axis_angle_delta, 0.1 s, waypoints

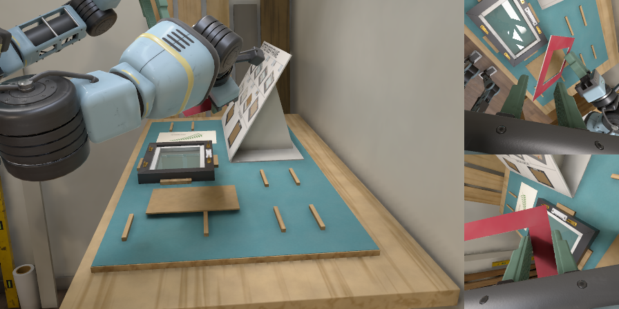R 596 119 200, -3 79 -62, 50 -52 -69, 28. L 489 219 362, 24 -23 -94, 66 -67 33, 36. Base. Camera 581 -718 384, 6 94 -34, 100 -7 -2

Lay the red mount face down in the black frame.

right position: -0.3 1.1 0.6; rotation: 0.21 0.55 0.80 2.1; gripper: 2.4
left position: 0.1 -0.1 0.0; rotation: 0.13 -0.78 -0.62 0.8
base: 0.0 0.0 0.0
